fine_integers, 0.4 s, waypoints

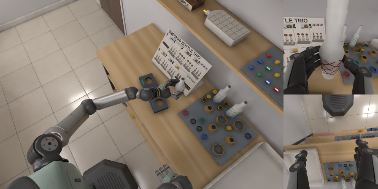R 458 -159 312, 0 0 -100, 0 100 0, 126, tips 0 -75 145, 23 74 147, 0 74 147, -23 74 147. L 822 233 220, 92 -18 -34, -20 -98 -1, 52, tips 0 36 145, 23 -32 146, 0 -34 146, -23 -33 146. Base. Camera 389 -69 1155, 21 38 -90, 85 -53 -3
45771,-15948,31205,-2,-31395,-2,12610,0,-7529,14510,2303,7361,14675,0,7361,14675,-2303,7361,14675,82196,23277,22017,24737,-2519,17358,5198,0,3592,14472,2303,-3214,14630,0,-3375,14631,-2303,-3282,14638,0,0,0

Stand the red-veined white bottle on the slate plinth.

45759,-15910,31207,-3,-31413,3,12610,0,-7528,14510,2303,7360,14675,0,7360,14675,-2303,7360,14675,74816,35221,19848,24734,-2534,17320,3730,0,1135,13792,2303,-1935,14345,0,-1994,14344,-2303,-1896,14352,1,-5,1
